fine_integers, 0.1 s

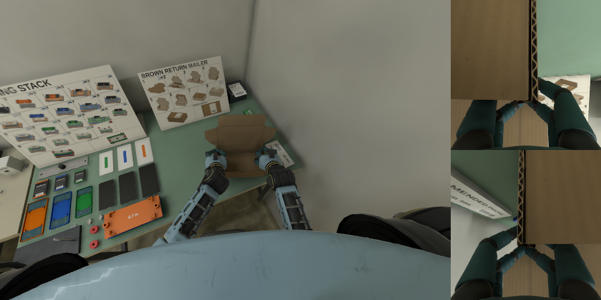R 455 -221 950, 80 -5 -60, 6 100 0, 4, tips 19 -10 131, 19 11 130, -19 5 129, -19 -7 129. L 475 -10 949, 80 -5 -60, 6 100 0, 5, tips 19 10 131, 19 -12 131, -19 -6 130, -19 6 130. Base. Head -7 59. Camera 119 -9 1578, 51 -6 -86, -12 -99 0
45548,-22143,95010,738,22185,-310,443,1871,-1004,13066,1857,1059,13045,-1857,462,12879,-1857,-720,12871,47529,-1048,94911,682,22174,-385,532,1877,977,13114,1857,-1175,13057,-1857,-618,12968,-1857,618,12960,0,0,0,-1192,10296

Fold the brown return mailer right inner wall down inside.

45580,-22159,95109,745,22176,-321,0,1870,-138,12691,1857,-244,12445,-1857,-325,12490,-1857,67,12484,47527,-1038,94912,677,22169,-398,0,1877,573,12906,1857,-775,12857,-1857,-303,12860,-1857,418,12860,-9,7,-1,-1195,10293
